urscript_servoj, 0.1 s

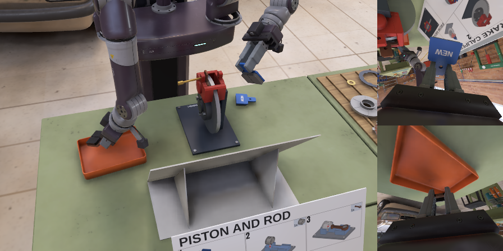R joints 3 42 29 99 -39 38 164, 336 -288 886, -35 -37 -86, 76 -65 -3, 24. L joints 21 5 24 135 -84 -58 -11, 393 114 1126, 52 -71 -48, 84 32 44, 24. Torso joints 779. Base. Camera 1021 -254 1619, -66 22 -72, 30 95 2
servoj([0.0488, 0.7331, 0.5031, 1.7197, -0.6747, 0.6618, 2.8572]) # right
rq_move(191) # right
servoj([0.3672, 0.0866, 0.4103, 2.3550, -1.4688, -1.0169, -0.1992]) # left
rq_move(191) # left
set_torso([0.779])
set_base([0.000, 0.000, 0.0000])

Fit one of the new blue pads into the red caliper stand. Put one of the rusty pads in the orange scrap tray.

servoj([0.0548, 0.7752, 0.5161, 1.6742, -0.7190, 0.6859, 2.9185]) # right
rq_move(254) # right
servoj([0.4206, 0.1475, 0.3943, 2.3378, -1.6358, -1.1435, -0.1176]) # left
rq_move(255) # left
